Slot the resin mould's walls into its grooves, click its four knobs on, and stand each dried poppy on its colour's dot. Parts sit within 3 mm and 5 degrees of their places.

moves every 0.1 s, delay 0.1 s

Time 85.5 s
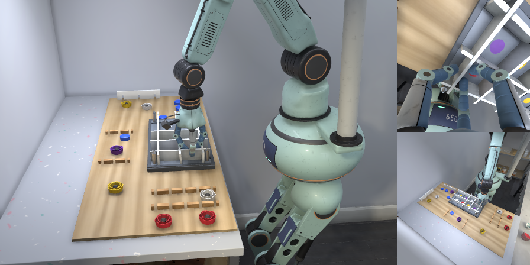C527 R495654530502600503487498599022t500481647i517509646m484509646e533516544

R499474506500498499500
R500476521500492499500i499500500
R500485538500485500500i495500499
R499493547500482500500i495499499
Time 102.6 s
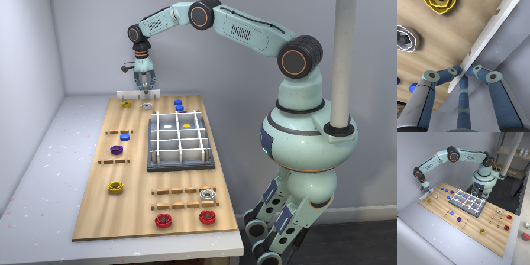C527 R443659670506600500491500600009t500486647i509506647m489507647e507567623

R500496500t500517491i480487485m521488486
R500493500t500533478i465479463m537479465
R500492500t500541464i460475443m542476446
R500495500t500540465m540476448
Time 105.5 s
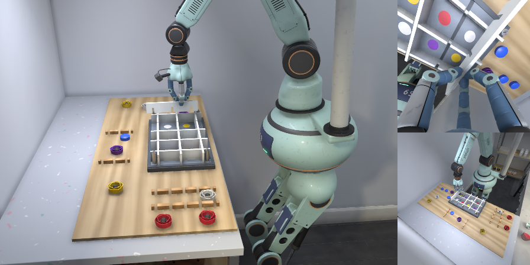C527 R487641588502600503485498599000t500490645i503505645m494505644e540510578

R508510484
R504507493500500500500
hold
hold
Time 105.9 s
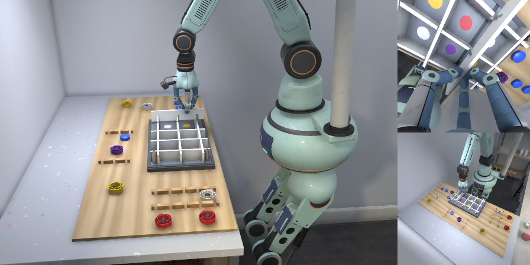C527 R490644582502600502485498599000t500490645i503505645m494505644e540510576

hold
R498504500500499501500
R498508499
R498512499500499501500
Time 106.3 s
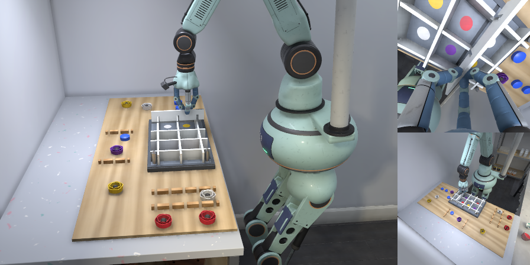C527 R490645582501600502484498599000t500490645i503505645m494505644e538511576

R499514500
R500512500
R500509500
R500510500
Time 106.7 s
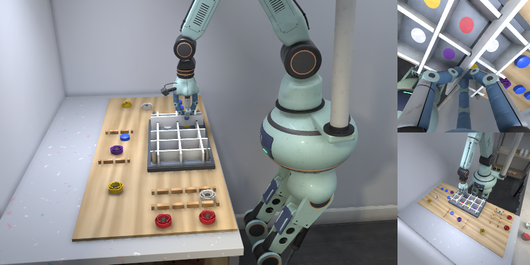C527 R489651582501600502483498599000t500490645i503505645m494505644e534513577

R500511500
R500507501
R500502501
R500500500
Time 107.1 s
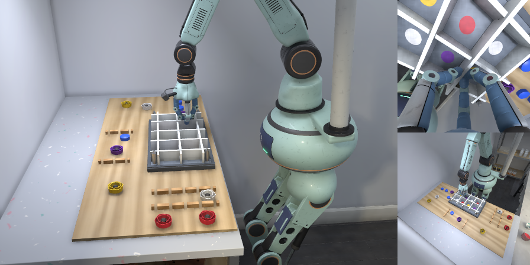C527 R489654582500600502483498599000t500490645i503505645m494505644e532515577

R500501498
R500501499
R500501501
R500502501
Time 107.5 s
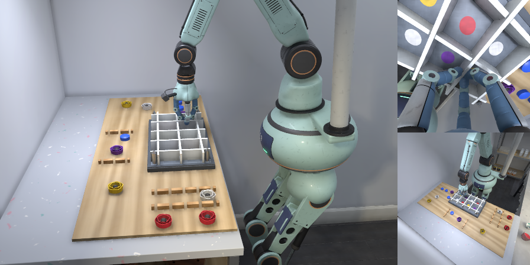C527 R489654582500600502483498599000t500490645i503505645m494505644e531515577

R500503500
hold
hold
R500501500t500530477i467478461m534479464
Rt500511494i486491490m514492491
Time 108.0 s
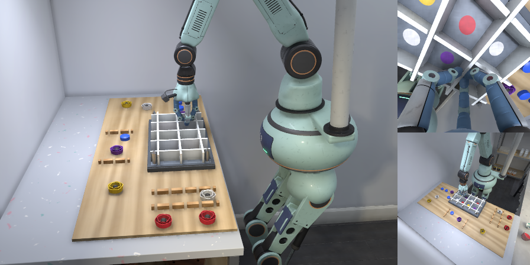C527 R489655582500600502483498599000t500490645i503505645m494505644e531516577

Rt500499500i501500500m499500500
Rt500497500i502501500m498502500
Rt500496500i504502500m496502500
Rt500493500i510504500m495503501
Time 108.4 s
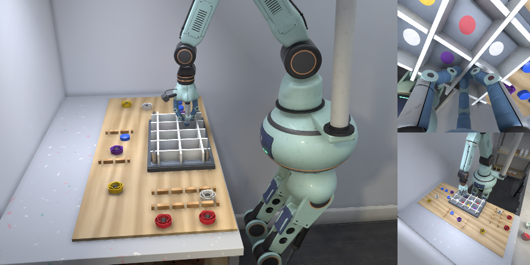C527 R489655582500600502483498599006t500486646i505507646m491506645e531516577

Rt500492501i512504501m494503502
Rt500497501i509502501
Ri507501501m497501501
Ri506501501
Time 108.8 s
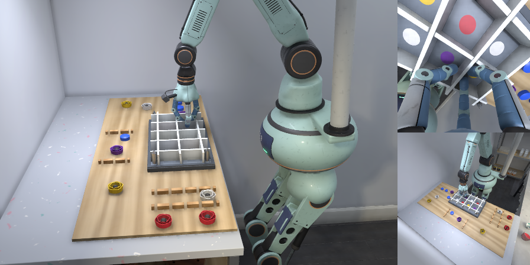C527 R490655582500600502483498599019t500480646i513509645m485509646e531516577

Ri506501502m498500500
Ri507501502
hold
Ri507501502
R499501502
R498498504t500494500i513505502m494504500
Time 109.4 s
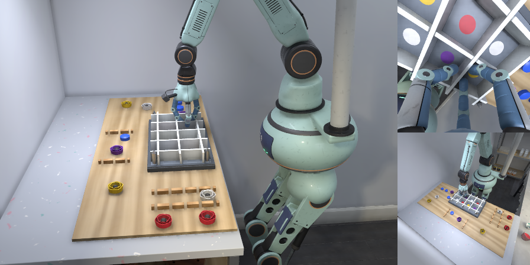C527 R490655582500600502483498599021t500481646i515508646m483509646e531515577

R497486503t500488500i520510501m489507500
R492475500i521511501
R475478496500501500500i516509500
R457487492i500501500
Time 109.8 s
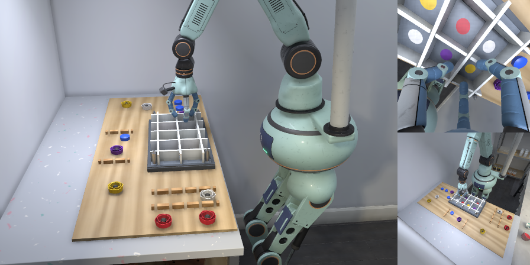C527 R482647582500600502484498599053t500469646i536519647m473516646e535513577

R447494491500501499500i493498499
R446498491499502500500
R447500490i495498500
R447500490499501501500
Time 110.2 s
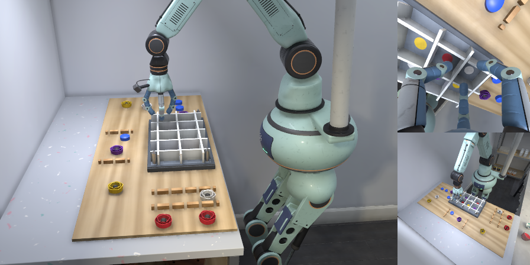C527 R461646578501600502486498599048t500469646i529517646m473516646e523521575

R447502490499501500500
R448507491499501500500
R455516492499501501500
R464524494
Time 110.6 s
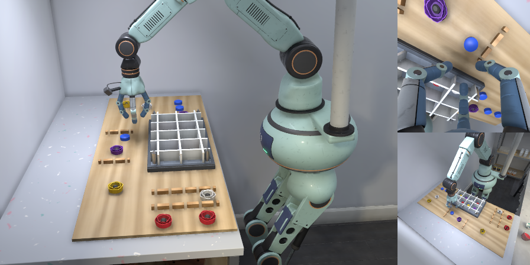C527 R440649574502600500487500599047t500469646i528516647m473516646e510535574

R480526497
R494523499
R500514500
hold
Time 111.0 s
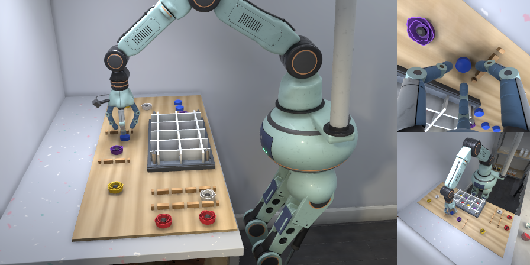C527 R434658573501600500487500599047t500469646i528516647m473516646e504543574

hold
hold
R500507500500501500500
R500513500t500505500i495497500m504498500
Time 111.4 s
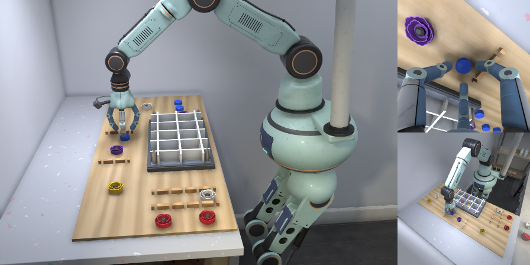C527 R434660573500600500488500599047t500469646i528516647m473516646e504544574

R500515500
R500512500t500505500i495497500m504498500
R500507500t500505500i495497500m504498500
Rt500505500i495497500m504498500
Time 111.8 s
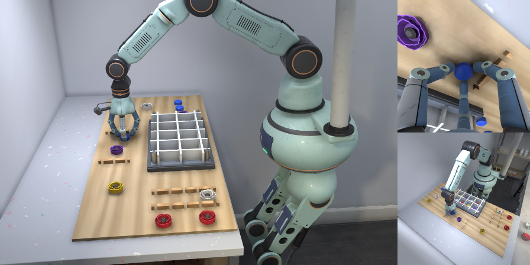C527 R434665573501600500488500599034t500476647i522512647m478513646e502547574

Rt500505500i495497500m504498500
R500500500t500499500i499499499m501499500
Rt500505498i493496497m506496498
Rt500510495i487492493m512493494
Rt500514494i483490491m516491492
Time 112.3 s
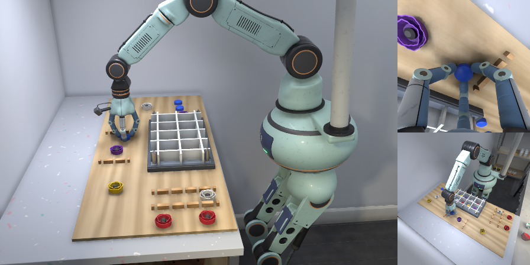C527 R434665573501600500488500599030t500477646i520511647m479512646e502547574

hold
R500498500t500510496i486492494m513493494
R500487499t500508497i489493495m511494495
R502475497500501500500
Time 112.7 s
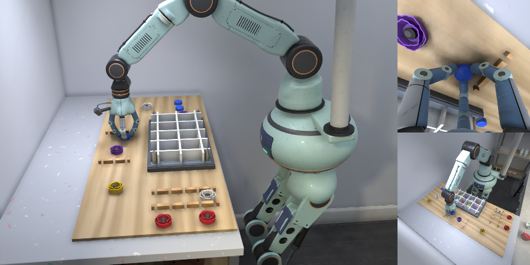C527 R434664573501600500488500599029t500478646i519511646m479512646e503545574

R506466491500503500500
R511462484500504500500
R517467474500506500500
R522477466500509499500
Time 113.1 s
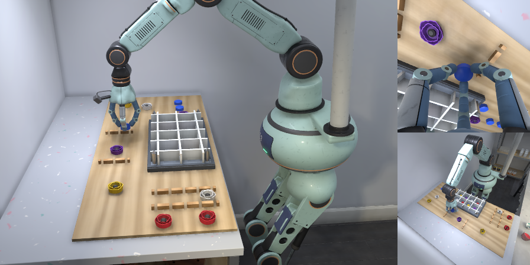C527 R438649568500600500493500600029t500478646i520511646m479512646e510535570

R524486461500511499500
R525494459500511499500
R526498459500511500500
R526500459499510500500
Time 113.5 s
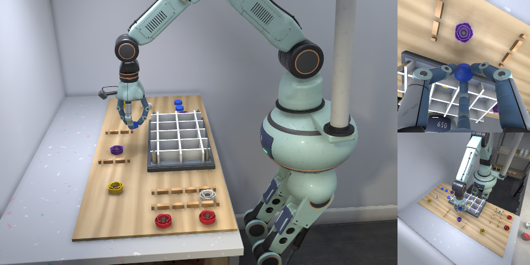C527 R448644551500600501509499600029t500478646i520511646m479512646e517528562

R526500459499510499500
R525501459500511499500
R524501461500510500500
R522502465500509500500
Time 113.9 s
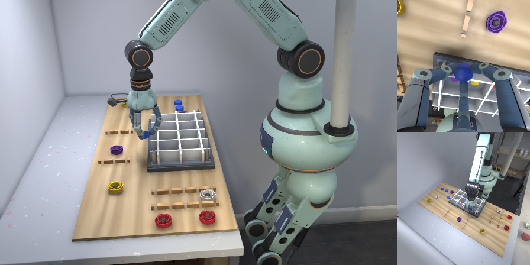C527 R460644533501600501525499597029t500478646i520511646m479512646e523525555

R516505475499507500500
R509507485499504500500
R504505494
R501502498
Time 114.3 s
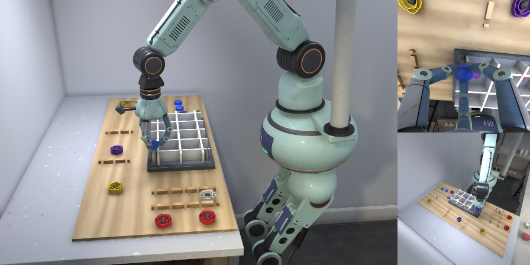C527 R466646523500600501533499594029t500478646i520511646m479512646e524525551

hold
hold
R499502501500500499500
R498505501
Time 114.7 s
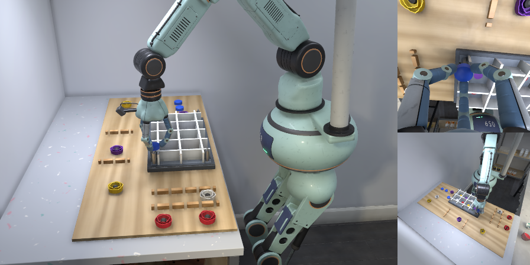C527 R466647523501600500533499594029t500478646i520511646m479512646e524525551

R498506500
R499505500
R500506500
R500507500
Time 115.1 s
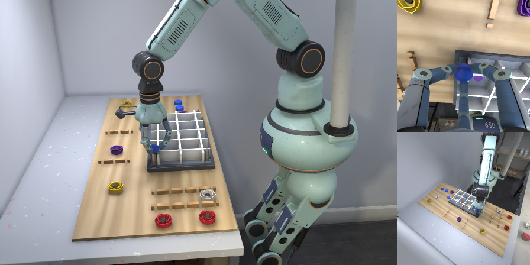C527 R465649523501600500533499594029t500478646i519511646m479512646e522527551

hold
R500501500
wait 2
Rt500504498i494497498m505497498
Rt500501500i499500500m501500500
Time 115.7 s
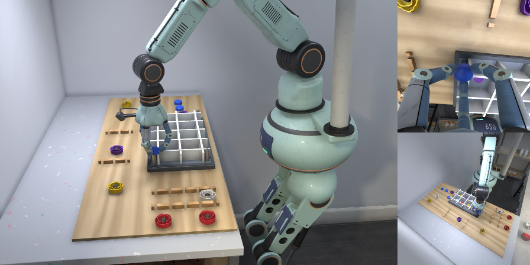C527 R466650523501600500533499594030t500478646i519511646m479512646e522527550

Rt500498500i502501500m498501500
Rt500496500i504502500m497502500
Rt500496500m497502500
hold
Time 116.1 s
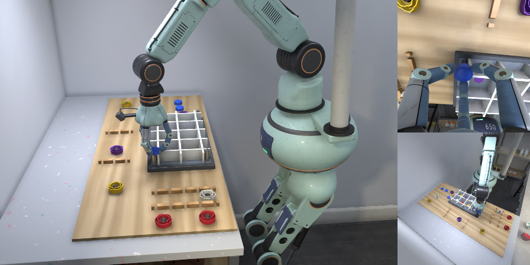C527 R465650523501600500533499594036t500474646i522513647m477513646e522527550

Rt500498500i502501500
hold
R500496500t500499500
R501488500i501501500
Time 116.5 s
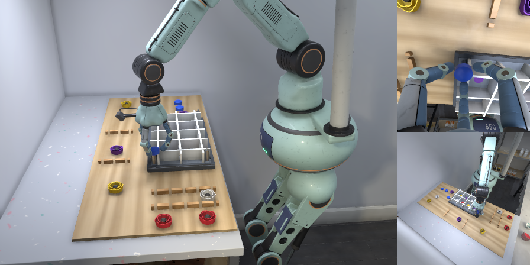C527 R465649523501600500533499594041t500472646i524514647m475514646e522527550

R501486500t500512500i489494500m510494500
R501492500i489494500
Rt500508500i493496500m508496500
Rt500504498i494496497m506496497
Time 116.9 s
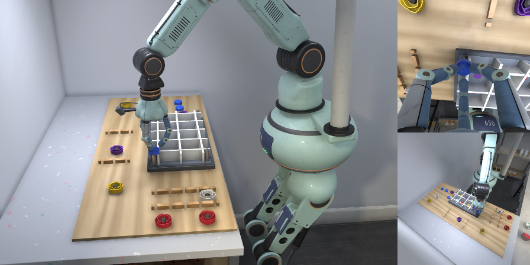C527 R466646523501600500533499594020t500482647i516509647m484510647e524525551

Rt500502500i498499500m503498500
Rt500504498i494496497m505497497
Rt500508497i489494495m510494495
Rt500498501i501501501m499501501
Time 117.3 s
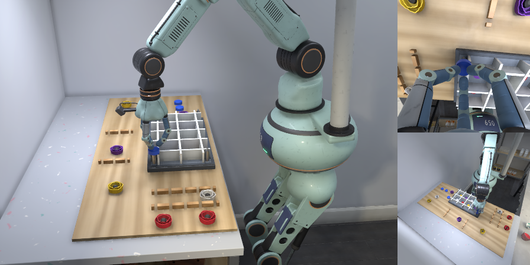C527 R466646523501600500533499594007t500487644i509505644m490506644e524525551

Rt500501500i498499499m502499500
Rt500496502i506504503m495503503
Ri504502502m497502502
hold
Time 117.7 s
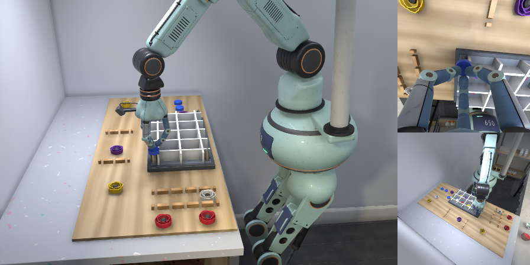C527 R466646523501600500533499594014t500485646i513507646m487508646e524525551

Rt500499501
R500503500
R500510500
R500514500
R500517500
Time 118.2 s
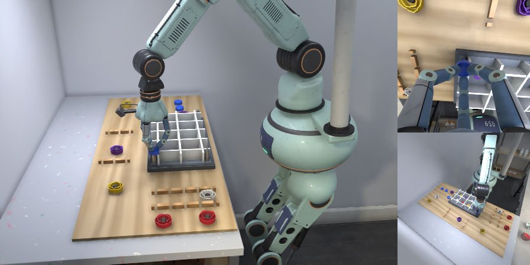C527 R466648523501600500533499594015t500484647i513507646m486508646e523526551

R500519500
R499519499
Rt500506498i496498499m504498499
Ri495497498m505497498
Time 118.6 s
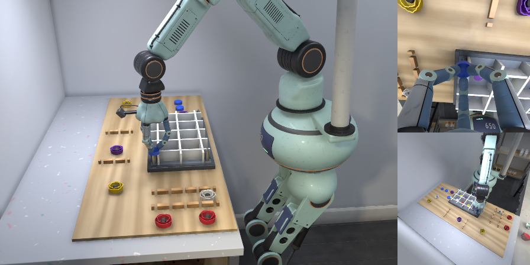C527 R466648523500600500533500594015t500484646i513508645m486508645e522526551

R500518500t500506498
R500512500t500504498i496497499m505497499
R500500500t500501499i499499500m502499500
R500491506501502499500t500488501i510505502m490505502
R500486518500504500500t500483501i514508502m486508502
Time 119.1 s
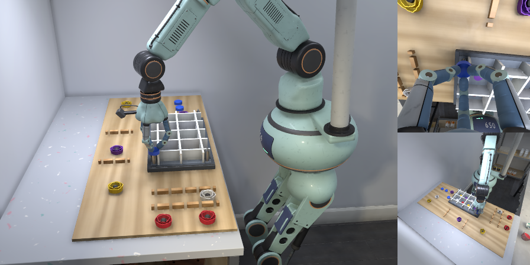C527 R466647524501600501534499594017t500483646i514508645m485509645e523525551

R500487532500506500500
R500493544500508500500
R500497549500509500500
R500498551500509500500
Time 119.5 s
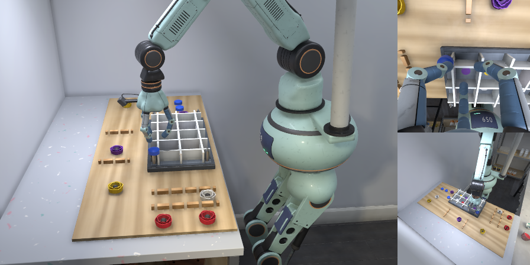C527 R466643539501600500543500590046t500469647i527515647m473515647e526520560

R500500551501509500500
R500500552501509500500
R500500552501509500500
R500500551501510500500
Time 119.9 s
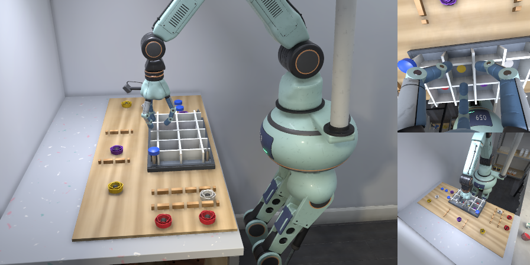C527 R466643561501600500555500584047t500469647i527516647m473516647e527518570

R499500552500510500500
R500501551500509500500
R500501551501509500500
R500501552501510500500
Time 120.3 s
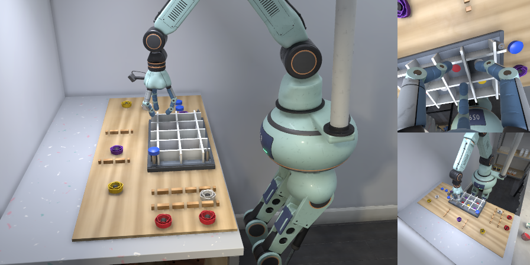C527 R466643587501600499568500573047t500469647i527516647m473516647e527519579

R500504551501510500500
R500509551501509500500
R500517545501508500500
R499527536501506500500
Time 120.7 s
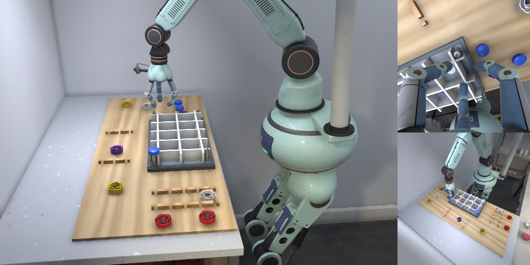C527 R465646606501600500577500564047t500469647i527516647m473516647e524522589

R500531522501504500500
R500527510
R500517503
R500508500
